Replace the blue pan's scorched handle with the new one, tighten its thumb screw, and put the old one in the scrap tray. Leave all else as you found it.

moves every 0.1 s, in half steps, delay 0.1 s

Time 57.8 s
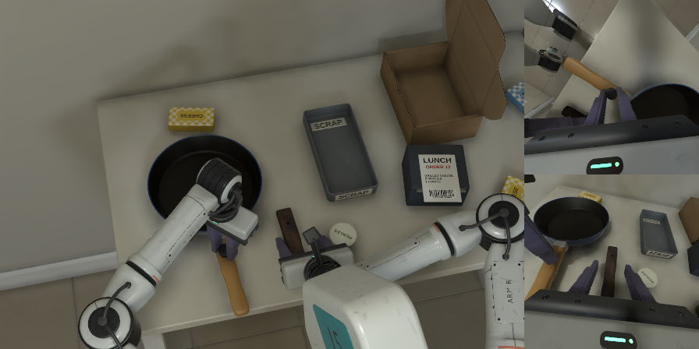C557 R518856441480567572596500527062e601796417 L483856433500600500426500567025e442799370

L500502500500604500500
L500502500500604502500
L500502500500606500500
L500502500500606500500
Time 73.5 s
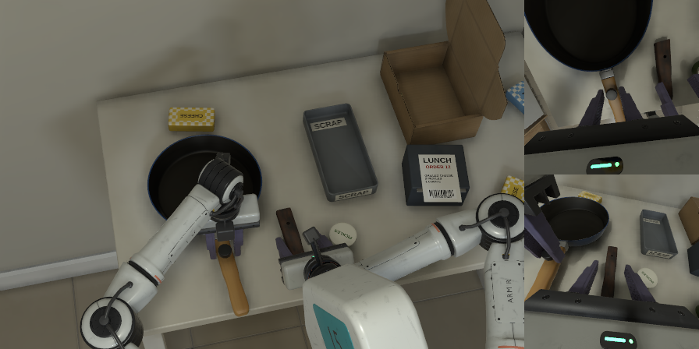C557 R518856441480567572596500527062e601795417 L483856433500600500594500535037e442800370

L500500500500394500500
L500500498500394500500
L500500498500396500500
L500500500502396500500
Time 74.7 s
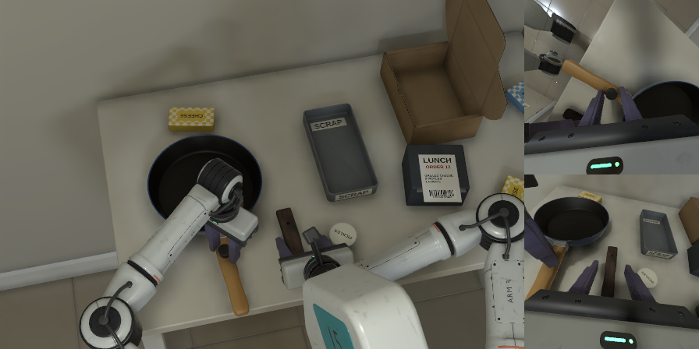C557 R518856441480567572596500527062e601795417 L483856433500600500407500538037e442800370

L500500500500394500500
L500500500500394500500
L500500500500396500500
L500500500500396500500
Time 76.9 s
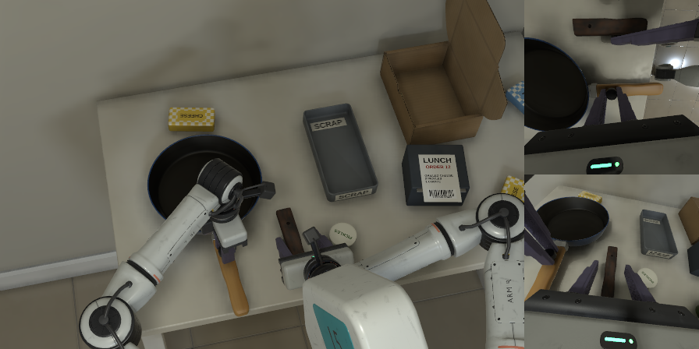C557 R518856441480567572596500527062e601795417 L483856433500600500540500408024e442799370

L500500500500590500500
L500500500500606500500
L500500500500604500500
L500500500500604500500
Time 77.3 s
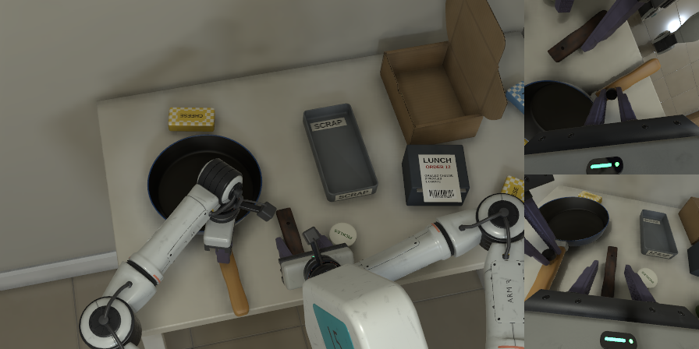C557 R518856441480567572596500527062e601795417 L483856433500600500469500405024e442799370

L500500500500606500500
L500500500500606500500
L500500500500606500500
L500500500500606500500
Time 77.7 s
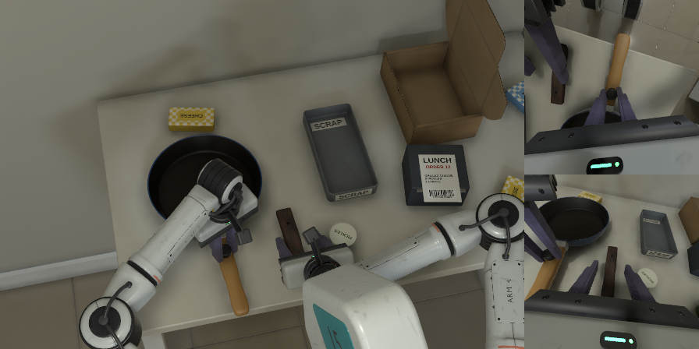C557 R518856441480567572596500527062e601795417 L483856433500600500410500456024e442800370

L500500500500606500500
L500500500500606500500
L500500500500604500500
L500500500500604500500
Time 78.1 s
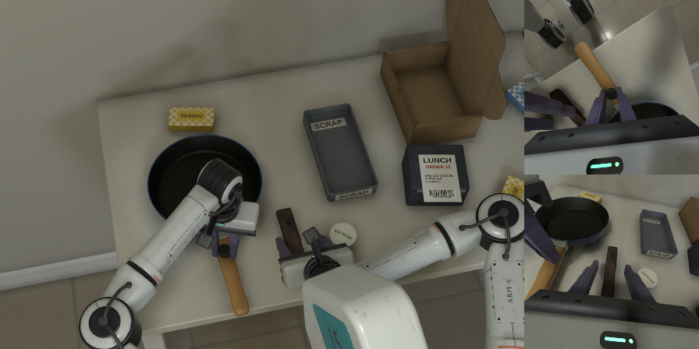C557 R518856441480567572596500527062e601795417 L483856433500600500406500533024e442800370

L500500500500606500500
L500500500500606500500
L500500500500606500500
L500500500500606500500
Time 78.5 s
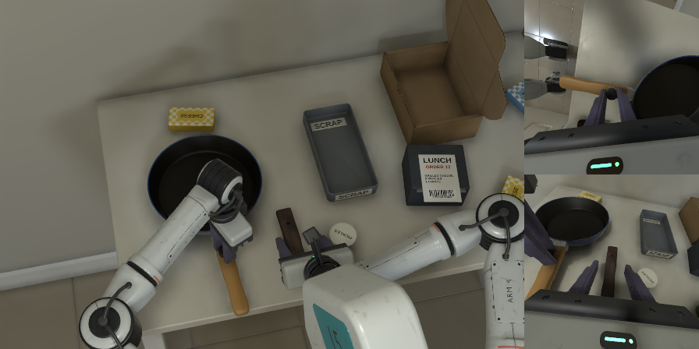C557 R518856441480567572596500527062e601795417 L483857433500600500458500591024e442800370

L500500500500606500500
L500500500500606500500
L500500500500604500500
L500500500500604500500
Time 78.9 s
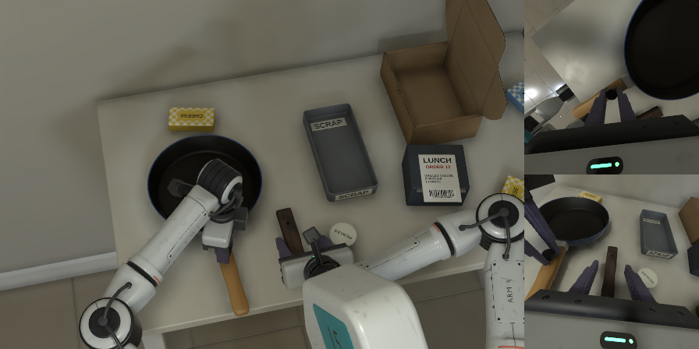C557 R518856441480567572596500527062e601795417 L483857433500600500535500594024e442800370

L500500500500606500500
L500500500500606500500
L500500500500606500500
L500500500500606500500
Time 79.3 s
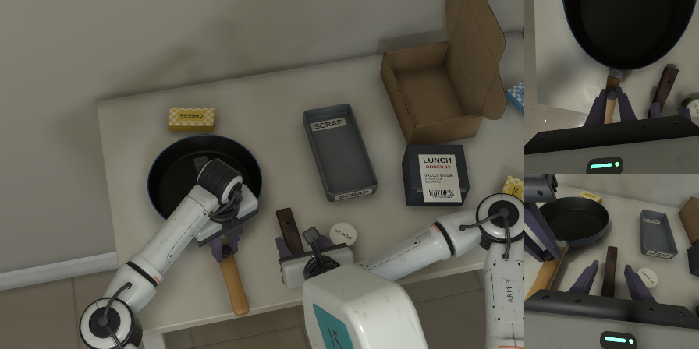C557 R518856441480567572596500527062e601795417 L483857433500600500592500540024e442801370

L500500500500598500513
L500500500500560500500
L500500500500522500500
hold
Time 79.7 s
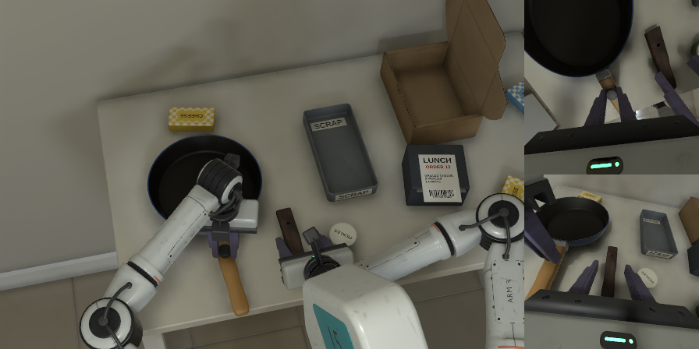C557 R518856441480567572596500527062e601795417 L483857433500600500600500494024e442801370

hold
hold
L500500500500492500500
L500500500500456500500
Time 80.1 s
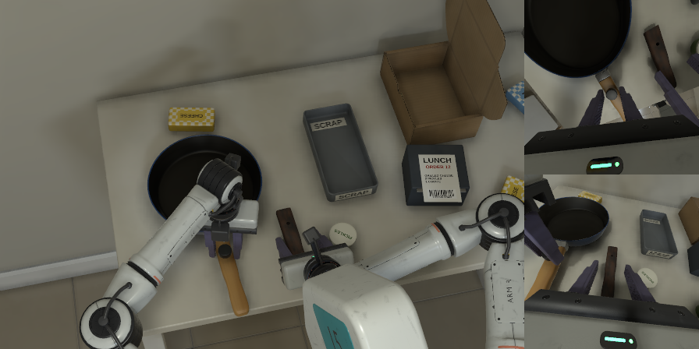C557 R518856441480567572596500527062e601795417 L483857433500600500600500496037e442801370

L500500500500416500500
L500500500500398500500
L500500500500394500500
L500500500500394500500
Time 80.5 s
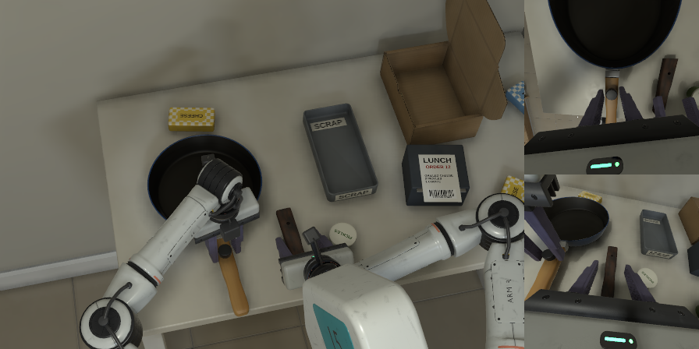C557 R518856441480567572596500527062e601795417 L483857433500600500579500562037e442801370

L500500500500394500500
L500500500500394500500
L500500500500396500500
L500500500500396500500
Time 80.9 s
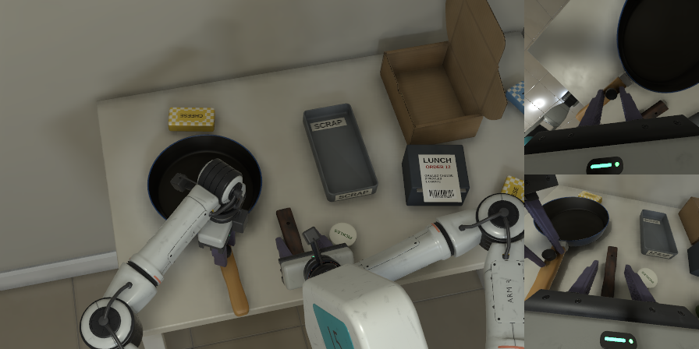C557 R518856441480567572596500527062e601795417 L483857433500600500511500599037e442801370

L500500500500394500500
L500500500500394500500
L500500500500396500500
L500500500500396500500e498492498
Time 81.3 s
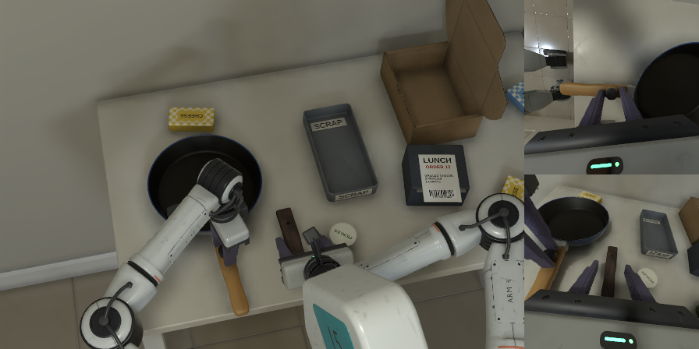C557 R518856441480567572596500527062e601795417 L483857433500600500437500577037e442801370

L500500500502394500500
L500498500502394500500
L500500500500394500500
L500500500500394500500
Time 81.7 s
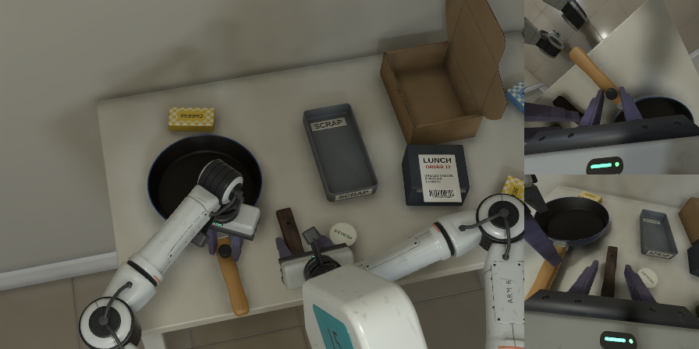C557 R518856441480567572596500527062e601796417 L483857433500600500400500509037e442799370

L500500500500394500500
L500500500500396500500
L500500500500396500500
L500500500500394500500
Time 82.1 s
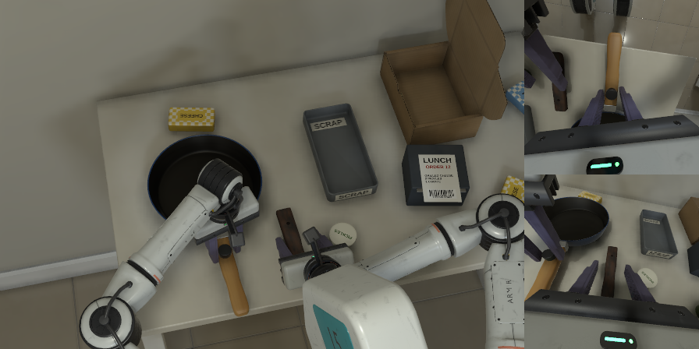C557 R518856441480567572596500527062e601796417 L483857433500600500424500435037e442799370

L500500500500394500500
L500500500500394500500
L500500500500394500500
L500500500500396500500
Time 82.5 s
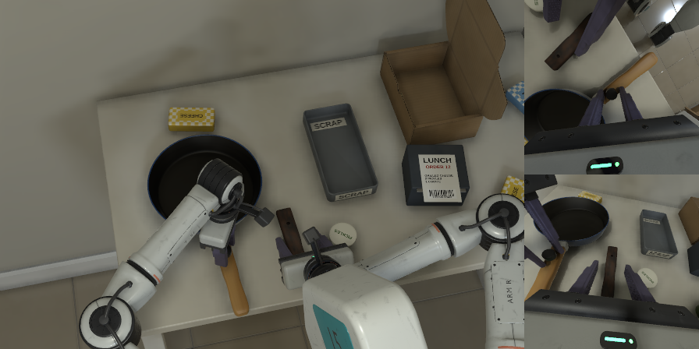C557 R518856441480567572596500527062e601796417 L483857433500600500494500400037e442799370

L500500500500402500500
L500500500500438500500
hold
hold
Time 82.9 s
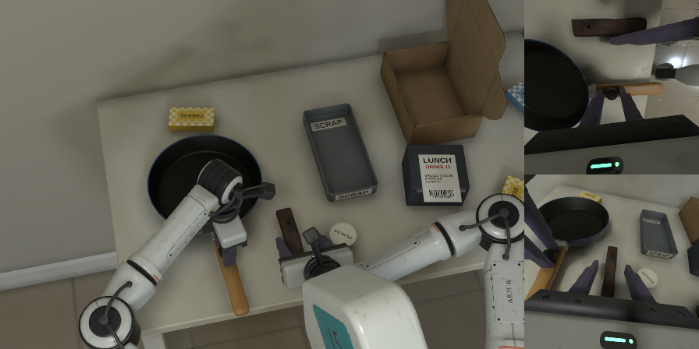C557 R518856441480567572596500527062e601796417 L483857433500600500540500408037e442799370

L498500500500500500463
hold
L500500500
hold
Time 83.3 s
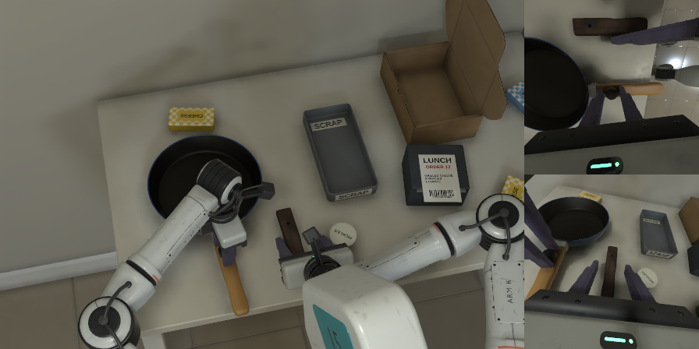C557 R518856441480567572596500527062e601796417 L483857432500600500540500408027e442799370

hold
hold
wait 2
L500500500500544500500
L500500500500586500500
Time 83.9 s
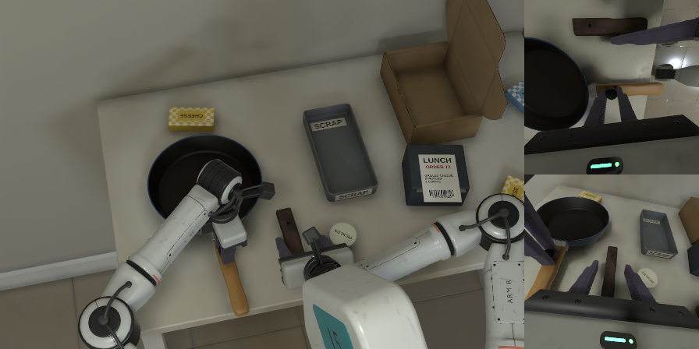C557 R518856441480567572596500527062e601796417 L483857433500600500528500404025e442799370

L500500500500600500500
L500500500500600500500
L500500500500602500500
L500500500500602500500
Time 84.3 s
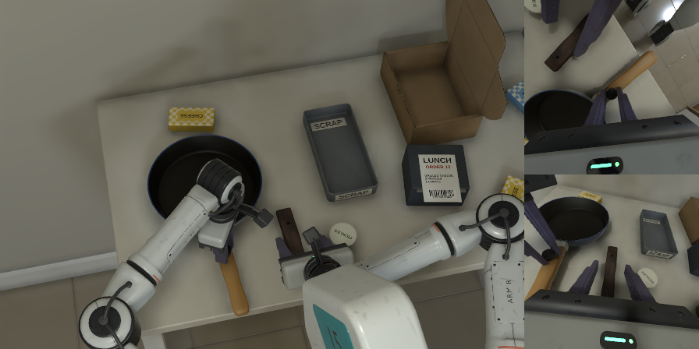C557 R518856441480567572596500527062e601796417 L483857433500600500454500411025e442799370

L500500500500602500500
L500500500500602500500
L500500498500602500500
L500500498500602500500
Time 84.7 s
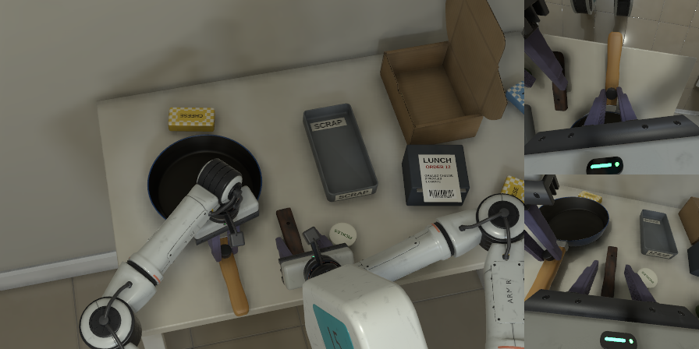C557 R518856441480567572596500527062e601796417 L483857433500600500405500468025e442800370

L500500498500602500500
L500500500500600500500
L500500500500600500500
L500500500500602500500
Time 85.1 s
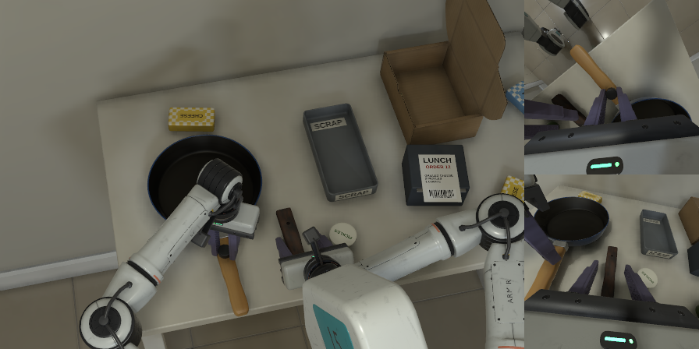C557 R518856441480567572596500527062e601796417 L483857433500600500410500543025e442800370

L500500500500602500500
L500500500500602500500
L500500500500602500500
L498500500500602500500
